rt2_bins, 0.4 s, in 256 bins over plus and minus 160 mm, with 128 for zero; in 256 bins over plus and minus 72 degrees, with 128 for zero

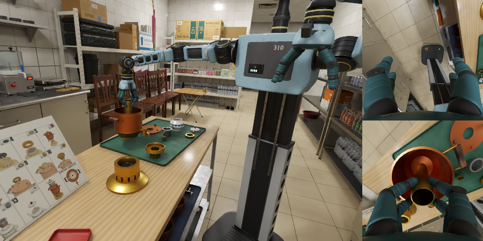R 395 -618 246, 0 0 -100, -98 20 0, 17, tips 20 -16 129, 19 17 130, -19 16 130, -19 -17 130. L 361 194 465, 0 0 -100, 0 -100 0, 112, tips 19 66 131, 19 -66 131, -19 -66 131, -19 66 131. Base. Camera 971 328 510, -69 -65 -31, -69 72 5

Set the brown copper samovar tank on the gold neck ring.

0 165 184 147 129 128 135 250 128 128 128 128 128 128 128 128 128 128 128 128 128 128 128 128 128 128 0 128 128 128 128 128 128 128 128 128 128 128 128 128 128 128
